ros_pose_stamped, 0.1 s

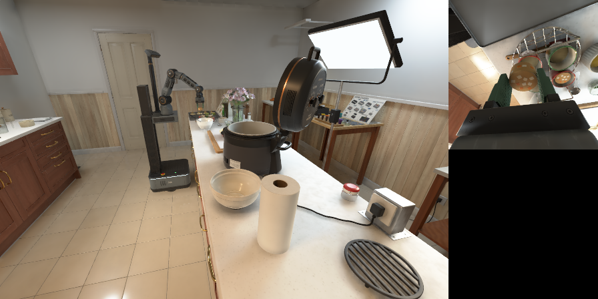R 435 -230 161, 0 1 -100, 99 -17 0, 48. Base. Camera 204 -2320 545, 21 89 -40, 97 -24 -1
pose: {position: {x: 0.4347, y: -0.2295, z: 0.1614}, orientation: {x: -0.765, y: -0.644, z: -0.001, w: 0.002}}
gripper: {position: 0.0483}
base: {forward: 0.0000, left: 0.0000, turn_left: 0.000}

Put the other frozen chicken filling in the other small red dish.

pose: {position: {x: 0.4422, y: -0.2562, z: 0.1319}, orientation: {x: -0.765, y: -0.644, z: 0.000, w: 0.000}}
gripper: {position: 0.0453}
